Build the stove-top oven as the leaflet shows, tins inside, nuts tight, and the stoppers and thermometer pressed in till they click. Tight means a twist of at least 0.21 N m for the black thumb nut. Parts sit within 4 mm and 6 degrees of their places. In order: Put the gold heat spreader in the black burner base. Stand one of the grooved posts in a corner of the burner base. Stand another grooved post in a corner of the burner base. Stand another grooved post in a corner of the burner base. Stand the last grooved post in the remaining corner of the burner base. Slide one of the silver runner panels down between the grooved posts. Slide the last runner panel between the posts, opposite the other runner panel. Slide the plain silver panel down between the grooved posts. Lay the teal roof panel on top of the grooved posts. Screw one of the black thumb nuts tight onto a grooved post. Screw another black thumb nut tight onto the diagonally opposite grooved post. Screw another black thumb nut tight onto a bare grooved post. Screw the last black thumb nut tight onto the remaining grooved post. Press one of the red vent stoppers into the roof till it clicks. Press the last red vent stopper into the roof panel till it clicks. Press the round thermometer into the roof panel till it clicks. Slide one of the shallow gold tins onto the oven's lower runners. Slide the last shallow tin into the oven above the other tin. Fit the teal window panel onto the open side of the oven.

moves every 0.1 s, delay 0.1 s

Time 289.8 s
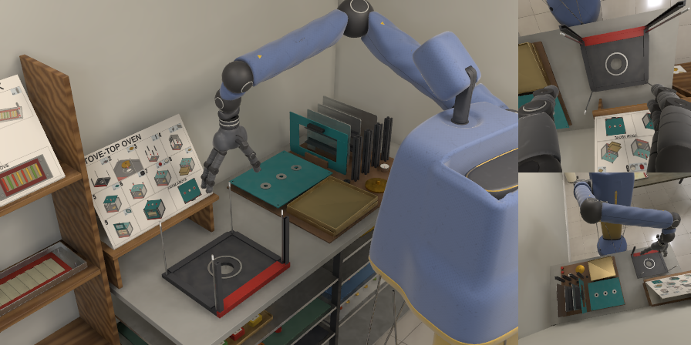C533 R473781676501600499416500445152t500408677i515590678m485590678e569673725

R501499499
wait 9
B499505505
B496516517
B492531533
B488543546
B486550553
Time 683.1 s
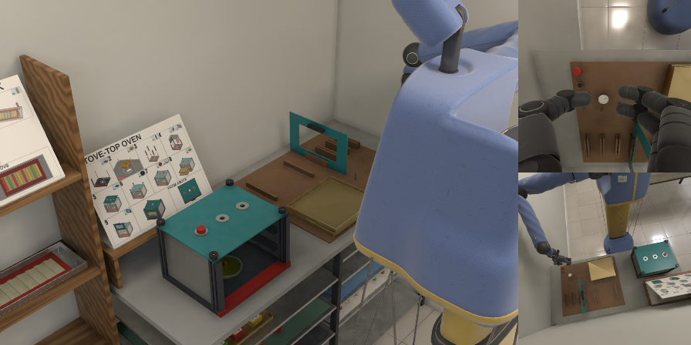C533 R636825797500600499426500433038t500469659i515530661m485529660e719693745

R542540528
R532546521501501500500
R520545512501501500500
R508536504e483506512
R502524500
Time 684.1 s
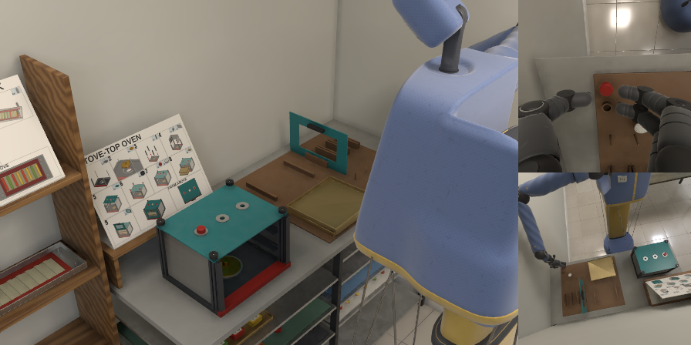C533 R653851808500600499424500435038t500469659i515530661m485529660e715697748

hold
hold
hold
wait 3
R501498499
hold
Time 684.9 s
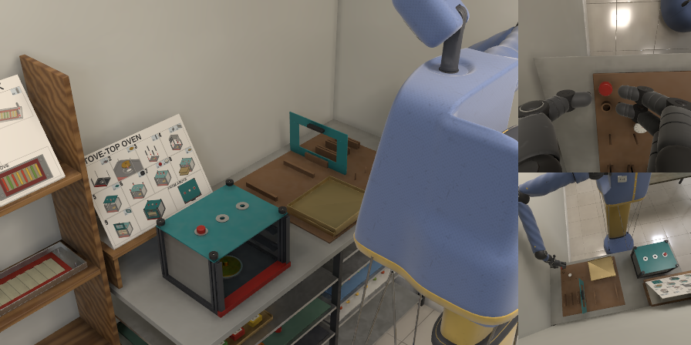C533 R652851808500600499424500435038t500469659i515530661m485529660e715697748

hold
R500498498
R500499498
R499505498
R499513499
R500517499
R500517498
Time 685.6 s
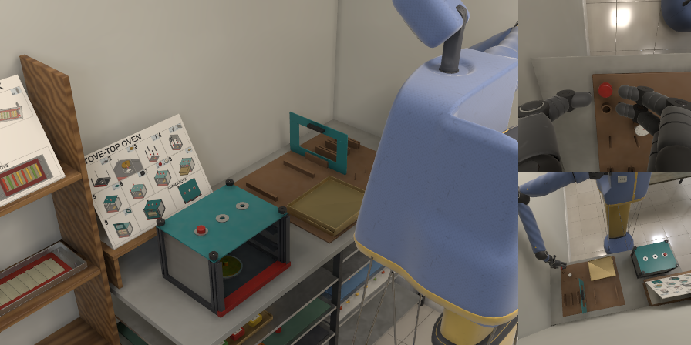C533 R652854808500600499424500435038t500469659i515530661m485529660e713698749

R500513498
R500509498
R501504498
hold
R500498499
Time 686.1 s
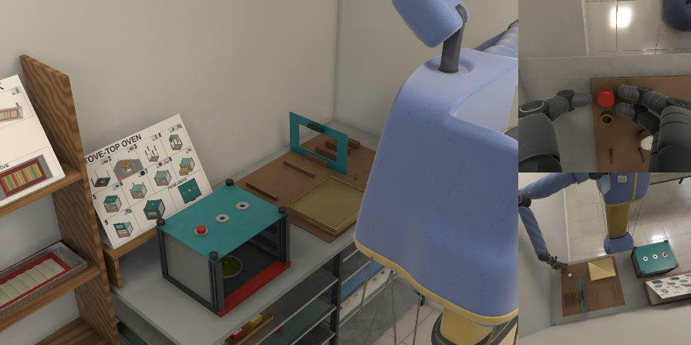C533 R653861808500600499424500435038t500469659i515530661m485529660e710700751

hold
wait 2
Rt500507500i500493500m500493500
Rt500512500i500487500m500488500
Rt500511500i500487500m500488500
Rt500509500i500494500m500494500
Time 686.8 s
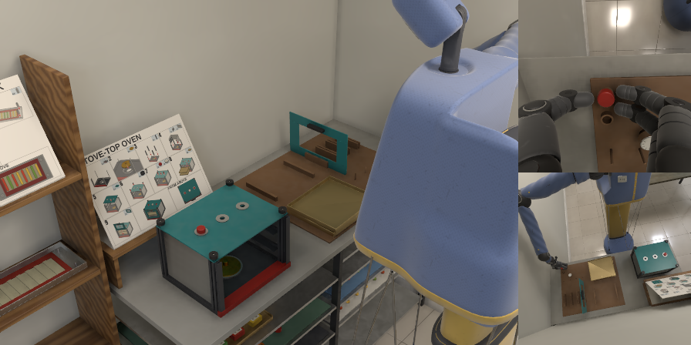C533 R652861808500600499424500435027t500475659i515524661m485524661e710700751

Rt500502500i500498499
Rt500496498i500498498m500498498
Rt500497497i500495497m500496497
Rt500500497m500495497
hold
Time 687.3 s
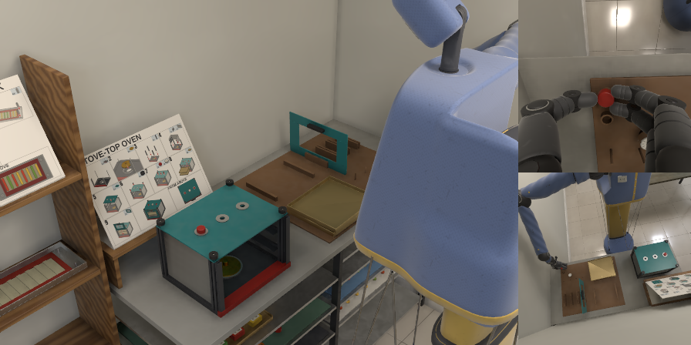C533 R652861808500600499424500435019t500477658i515518660m485519660e710700751

Rt500504499i500494498m500494498
hold
Ri500494498
hold
hold
R500498498
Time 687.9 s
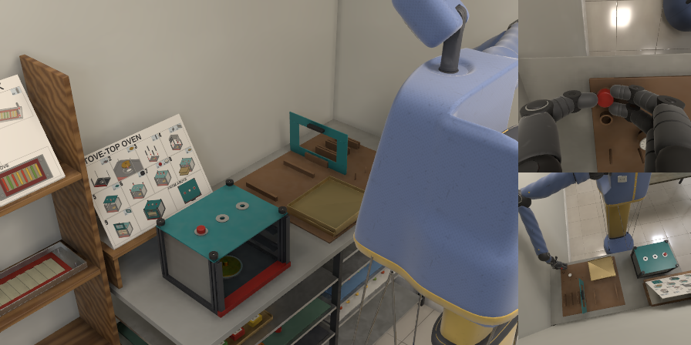C533 R652861808500600499424500435017t500478657i515517660m485518660e710700751

hold
R500498498
hold
hold
R500495498
R500492498
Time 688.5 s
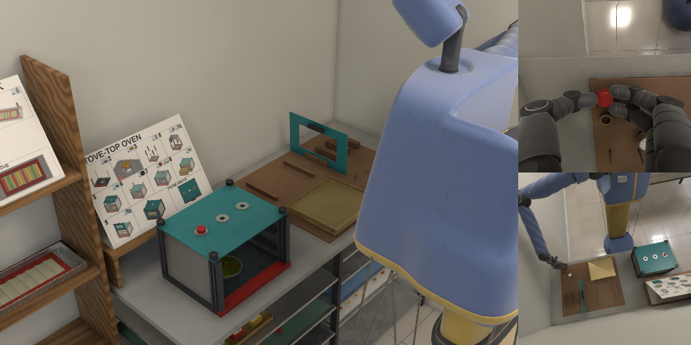C533 R652861808500600499424500435017t500478657i515517660m485517660e710700751

R500487498
R500483498
R499474499
R498465498
R495453495
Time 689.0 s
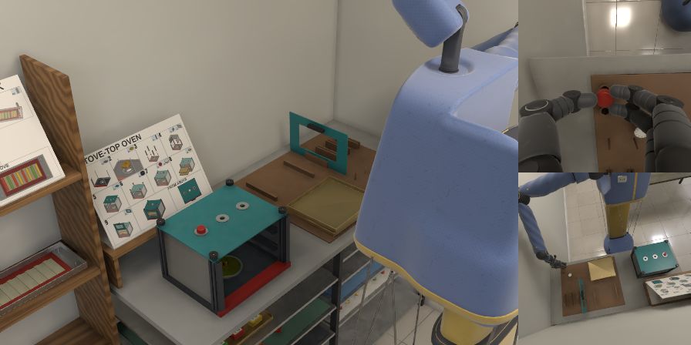C533 R652853808500600500424500435017t500478657i515517660m485517660e714698749

R487445489
R470453478500499500500
R454467467499498500500
R445479460499497499500e482496514
R443483458499497500500e477496517
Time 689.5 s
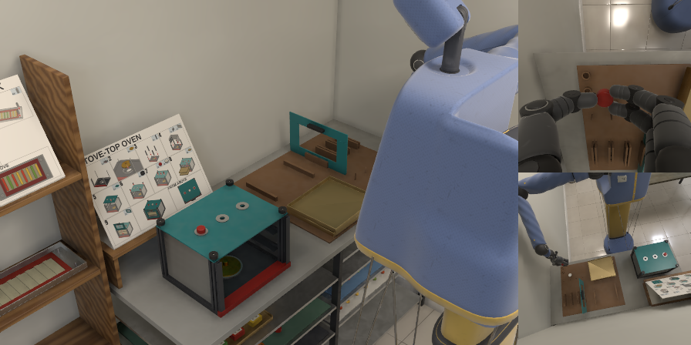C533 R638831797499600500426500433017t500478657i515517660m485517660e720695745

R443485457499497500500e475496517
R444485457499498500500e471498519
R444485456499498501500e467497520
R443485458499498501500
R444484458499497501500
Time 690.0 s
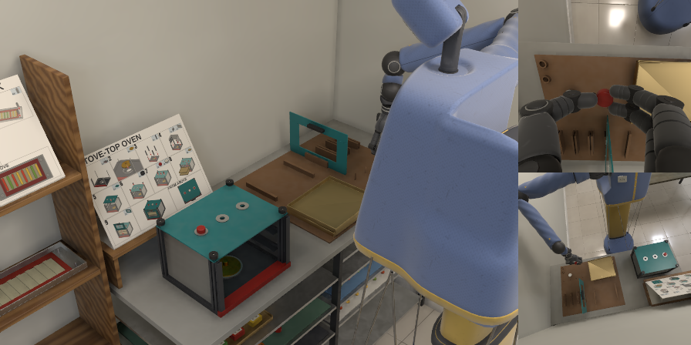C533 R609824776499600500428500430016t500478657i515517660m485517660e707692753

R444485457498497500500
R444485457499497500500e453498521
R443485458499498501500e449496520
R444484458499498501500e447495519
R444484458499497501500e445496516
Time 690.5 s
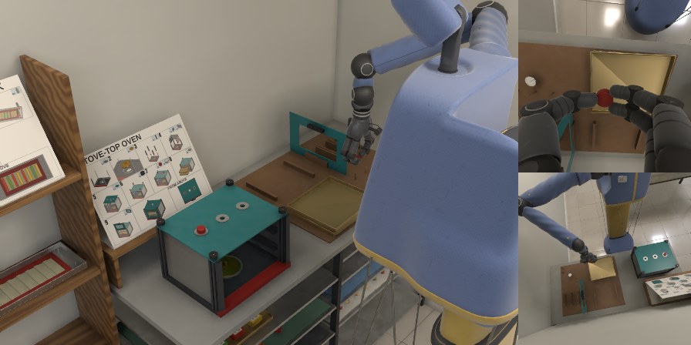C533 R580817754499600499432499427016t500478657i515517660m485517660e683691764

R445485458499497500500e442496515
R445485457499497500500e438496512
R444485457e435496509
R444485458499498501500e436496505
R444485458499497501500e436496502
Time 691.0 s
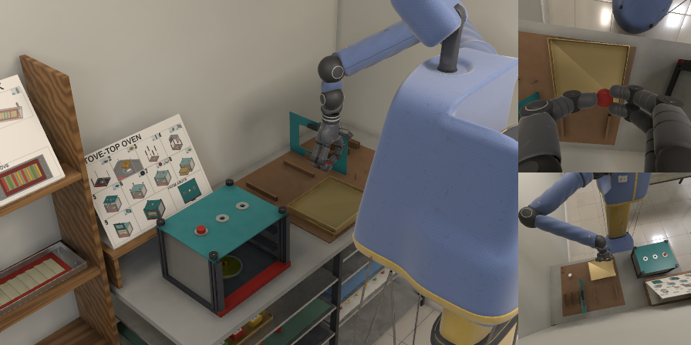C533 R551810732499600498435498424016t500478657i515517660m485517660e649688771

R445485458499497501500e436494499
R445484458499498501500e435494495
R445485458500498501500e435494492
R445486458500497500500
R444484458499497501500
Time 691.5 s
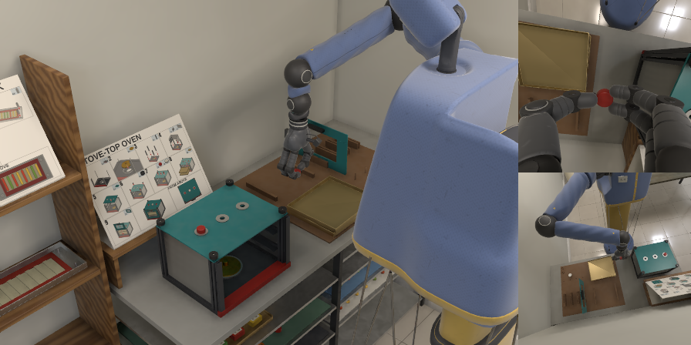C533 R522803711498600498438497421016t500478657i515517660m485517660e613684769

R444485458499497501500e439497482
R445485458e438494478
R445485458500498501500e438487474
R447488459499498501500e442475471
R455504465499498501500e447473469
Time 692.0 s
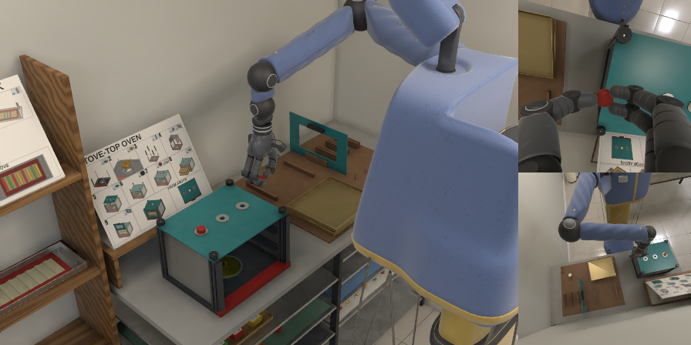C533 R493796689498600497442496419016t500478657i515516660m485517660e578680758

R465521474500498501500e457492474
R480528485e474511485
R493527494e491517496
R501516499e501513502
R502506500
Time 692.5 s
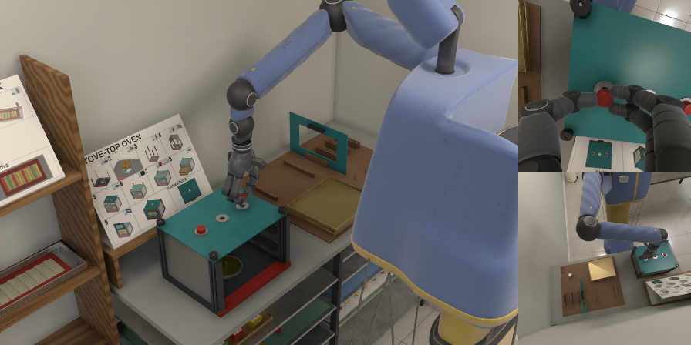C533 R481806679498600496444496417016t500478657i515516660m485517660e559676746

hold
hold
hold
hold
hold
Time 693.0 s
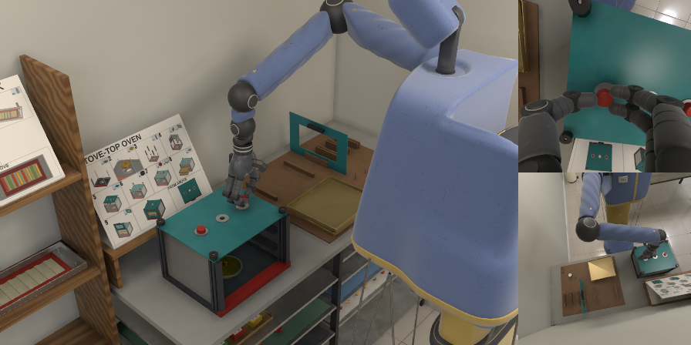C533 R481807679497600496444495417016t500478657i515516660m485517660e559677746

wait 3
R500499499
hold
hold
R500499498t500503500i500494497m500494497
hold
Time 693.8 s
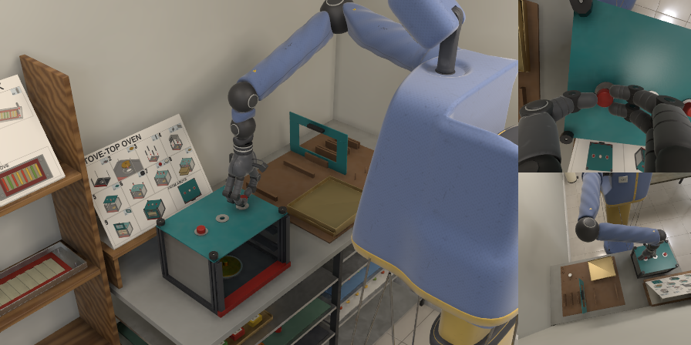C533 R481807680497600496444495417016t500478657i515516660m485517660e559678747

R499500498500500499500t500507498i500491495m500491496
R497500497500500498500t500514494i500487492m500487493
R497501496t500517491i500484490m500484491
R498502497
R500503498t500519490i500482490m500482490
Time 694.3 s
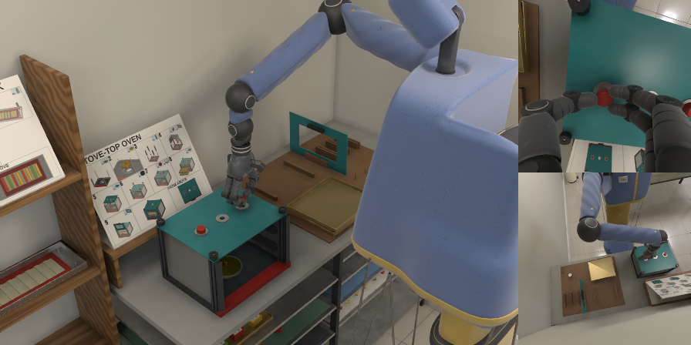C533 R480808679499600496444496417016t500478658i515516660m485517660e558678745

R500503499
R500503499
R500503499
R500502498t500517491i500484490m500483490
R500501498t500516492i500484491m500484491
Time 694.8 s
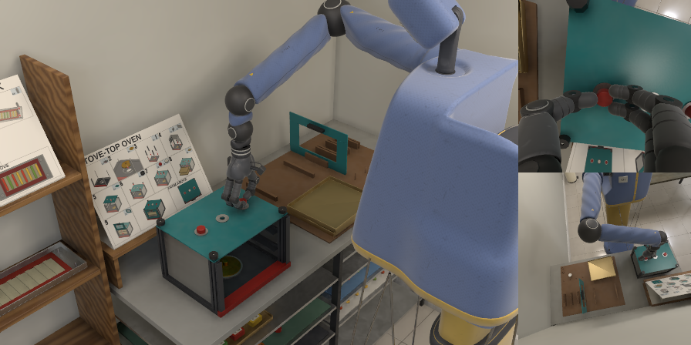C533 R480810679499600496444496417016t500478658i515516661m485516661e557680745

Rt500515492i500485491m500485491
hold
Rt500515493m500485492
Ri500486492m500486492
R500502498t500514493
R500504498
R500504499
